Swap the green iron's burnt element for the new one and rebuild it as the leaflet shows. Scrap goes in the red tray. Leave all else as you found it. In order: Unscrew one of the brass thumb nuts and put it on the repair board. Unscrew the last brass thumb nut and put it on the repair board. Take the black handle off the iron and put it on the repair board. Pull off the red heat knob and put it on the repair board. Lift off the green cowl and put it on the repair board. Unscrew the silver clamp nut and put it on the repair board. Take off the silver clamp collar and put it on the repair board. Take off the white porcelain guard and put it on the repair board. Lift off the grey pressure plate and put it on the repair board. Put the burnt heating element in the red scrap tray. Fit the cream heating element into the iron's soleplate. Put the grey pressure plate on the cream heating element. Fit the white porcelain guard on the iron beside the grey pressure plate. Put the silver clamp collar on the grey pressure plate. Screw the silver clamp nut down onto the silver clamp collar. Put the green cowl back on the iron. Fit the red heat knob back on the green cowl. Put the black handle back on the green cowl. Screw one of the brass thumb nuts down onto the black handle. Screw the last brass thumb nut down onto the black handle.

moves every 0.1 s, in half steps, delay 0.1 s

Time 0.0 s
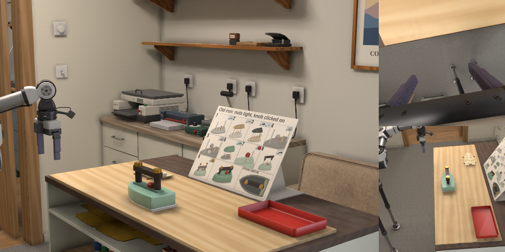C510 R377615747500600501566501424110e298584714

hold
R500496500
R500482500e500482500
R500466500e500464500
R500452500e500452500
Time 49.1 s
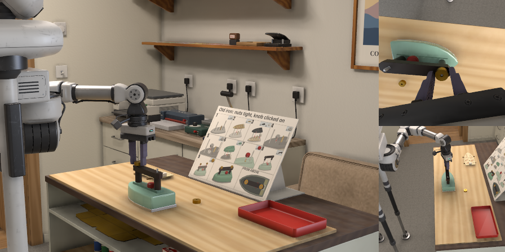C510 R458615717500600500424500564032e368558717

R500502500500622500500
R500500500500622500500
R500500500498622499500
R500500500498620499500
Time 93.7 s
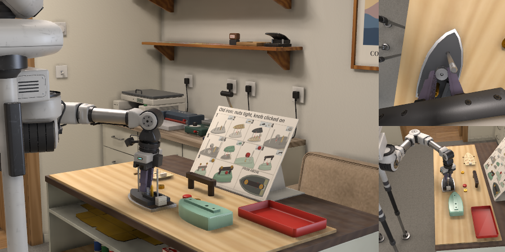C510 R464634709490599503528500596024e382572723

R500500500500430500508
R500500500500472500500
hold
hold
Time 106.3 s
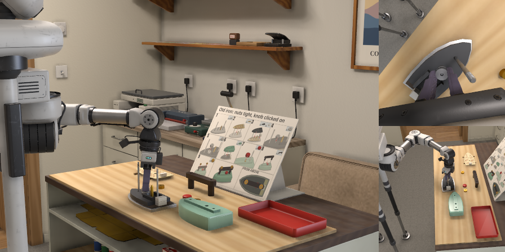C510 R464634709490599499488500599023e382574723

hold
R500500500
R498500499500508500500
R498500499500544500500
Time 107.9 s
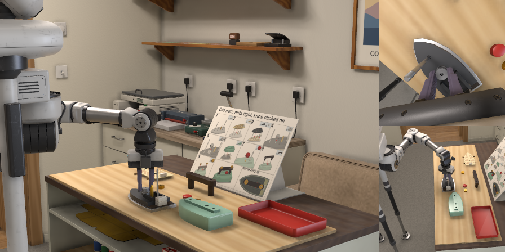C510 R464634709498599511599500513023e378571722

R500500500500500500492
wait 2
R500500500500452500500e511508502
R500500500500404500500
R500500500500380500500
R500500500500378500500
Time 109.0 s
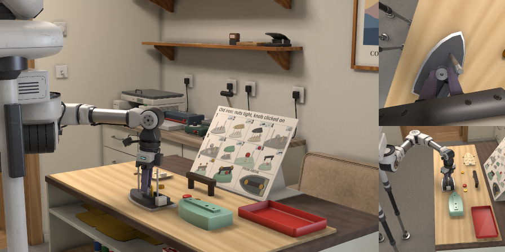C510 R464634709489599501513500599023e382574723

R500498500500426500500
R500496500
hold
R500498500500500500500
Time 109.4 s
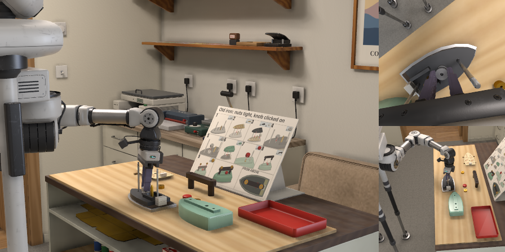C510 R464633709490599497470500595023e381575723

hold
hold
R500482500
R502460501500504500500
R508432506500528500500
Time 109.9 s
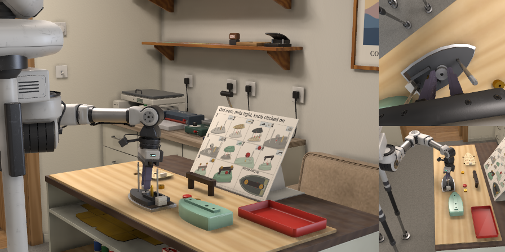C510 R464631709490599497470500595023e381575723

R520420513500554500500e526426501
R546440533500570500500e544430503
R569472548500574500500e563468506
R578516556500576500500e571512509
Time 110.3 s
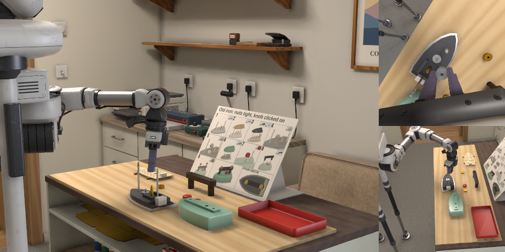C510 R471618714490599500508500600023e386563723

R574546554501576498500
R564566548501574498500
R556572539501570498500
R540574527501560498500
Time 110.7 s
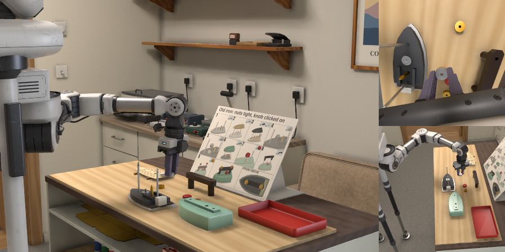C510 R485627725491599505558501581023e400567724

R525568517501550498500
R509556508501530498500
R502542504
R500528500
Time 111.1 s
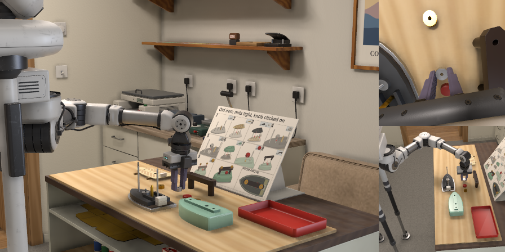C510 R490640728493599508579500561023e405573724

R501516498500500500511
R500508500
hold
hold
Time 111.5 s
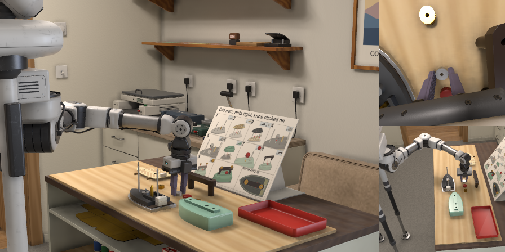C510 R490643728493599508579500561034e405575724

hold
hold
R498478499
R495456497
R479436484502500501500
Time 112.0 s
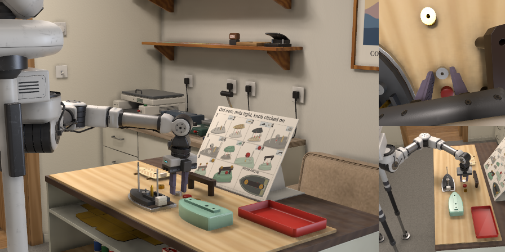C510 R490640728493599508579500561034e405575724

R456434468
R436446455503500502500
R423466446e436480496
R426486446502500504500e438492495
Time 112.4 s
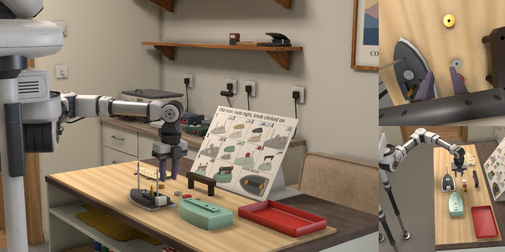C510 R480628721493599510579500561034e397567724

R431498452502498504500e444498494
R444508461
R458514470501500503500
R476516482
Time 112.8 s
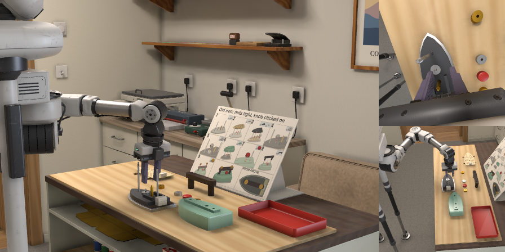C510 R467628711491599512579500561034e385566723

R487516491
R495512497
hold
hold
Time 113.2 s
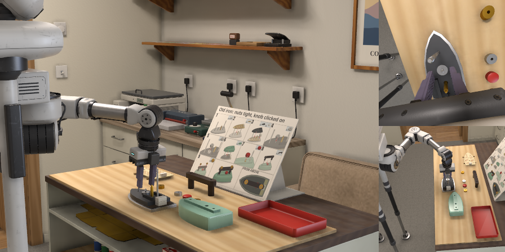C510 R464631709490599512579500561034e383567723

hold
R500516500
R500532500
R500534500502500501500
R500522500
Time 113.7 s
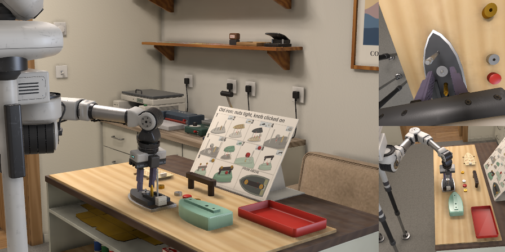C510 R464634709490599512579500561034e383569723

R500510500
hold
hold
R500500500500500500482
hold
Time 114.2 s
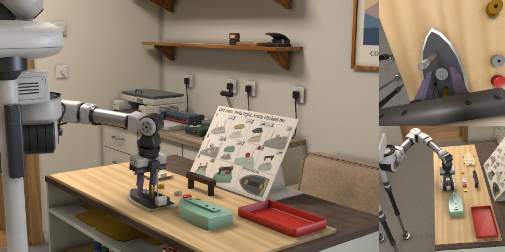C510 R464637709490599513579500561034e384570723

hold
hold
hold
hold
R500470500
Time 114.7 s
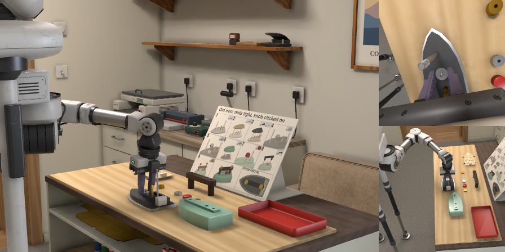C510 R464637709490599513579500561025e384570723

R504440505
R519438532
R539458564
R552486585
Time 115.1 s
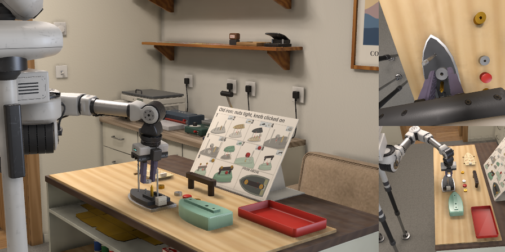C510 R467627713490599513579500561025e384565723

R556508590501500498500
R553530586e543528507
R547544577e542532506
R536556558
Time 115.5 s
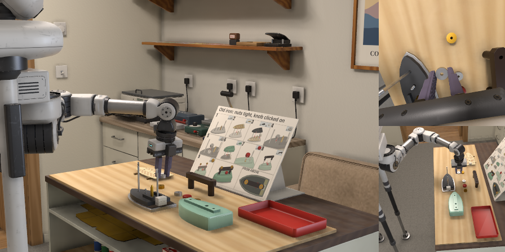C510 R478629731490599512579501561025e393566724

R522558536
R511552517
R504542505
R500528500
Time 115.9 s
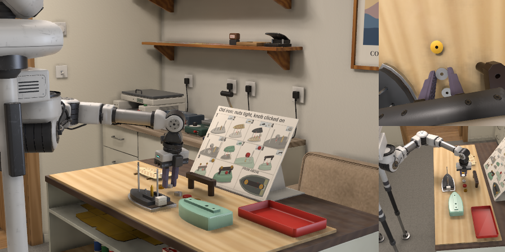C510 R482640738490599513579500561025e399572724

R500518500500500500510
R500508500500500500509
hold
hold
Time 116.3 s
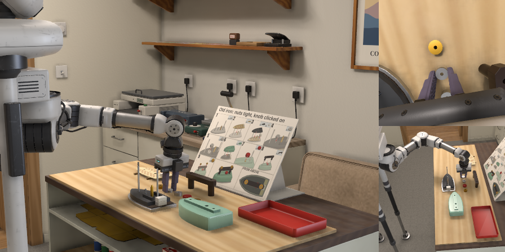C510 R482643738490599513579500561027e399574725

hold
hold
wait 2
R500476500
R499450497500500500504
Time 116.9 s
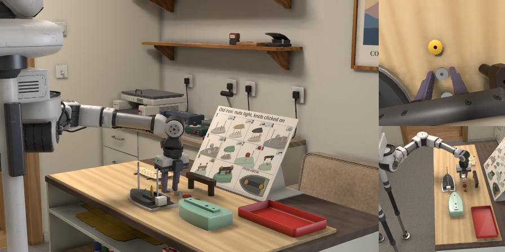C510 R482643738490599513579500561034e399574725

R499422490503500502500
R497410479506500506507
R497406462507500507500
R494412443508500506510
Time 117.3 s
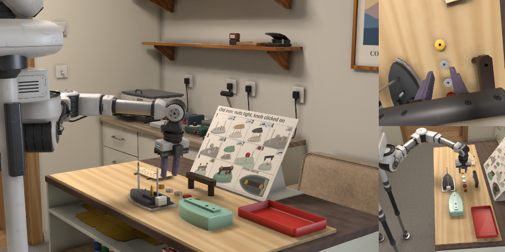C510 R482627735488598515579500561034e399566724

R493422428508500506500e509436489
R491434420507500507500e515424484
R492444411507500507500
R491454405507500507500
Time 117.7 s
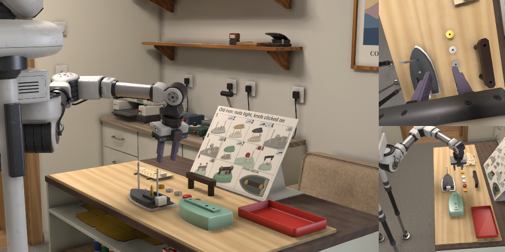C510 R480611720484596522579500561044e401552722

R491468401507500507500
R491482401507500507500
R491512408509500508500
R493544423507498507500
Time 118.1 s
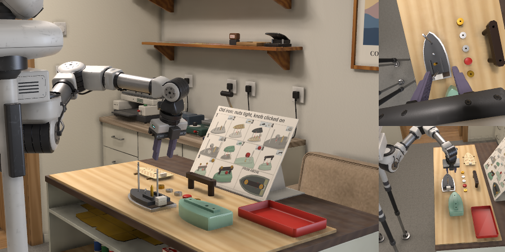C510 R479606700480594527579499561044e407544719

R497574455504498505500
R499590483
R498586499
R500572500
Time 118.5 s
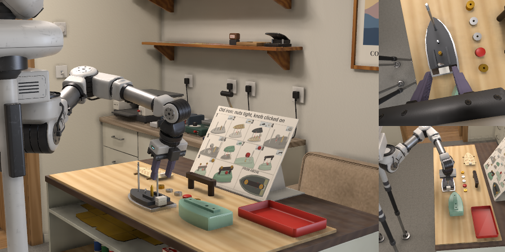C510 R478621692477592530579500561044e416547719

R500550500
R500532500
R500516500
hold
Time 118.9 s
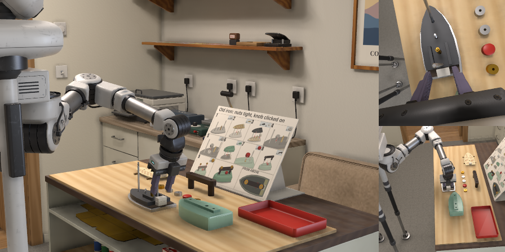C510 R478631692477593530579500561044e418553720

hold
hold
R501516503
R501532503
R501534503
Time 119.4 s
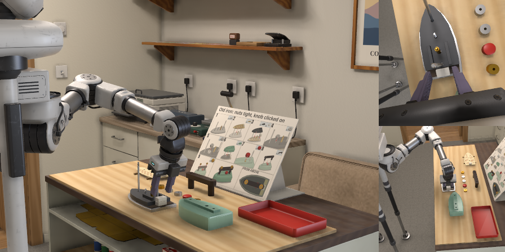C510 R478632692477593530579500561044e419554720

R502522501
R500510500
hold
hold
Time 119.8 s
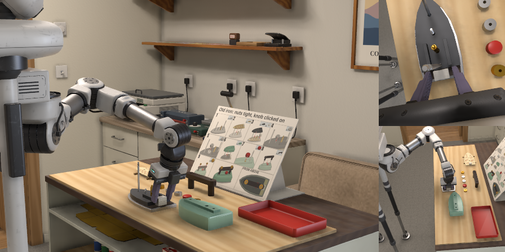C510 R478637692477593530579500561044e420557721

R500500500500500500479
hold
hold
hold
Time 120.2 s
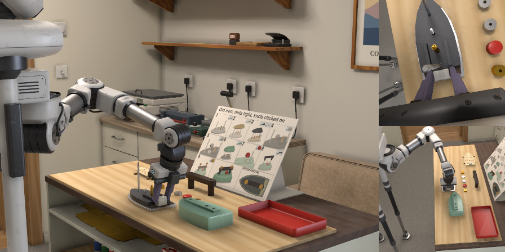C510 R478637692477593530579500561031e420557721

hold
hold
R500480500500500500491
R500460500
R500442500e487476498
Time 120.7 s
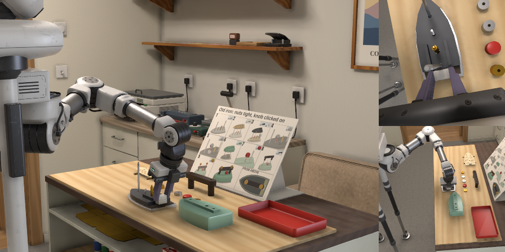C510 R478635692477593530579500561030e419556721

R500436500
R500432500
R500432500
R500432500
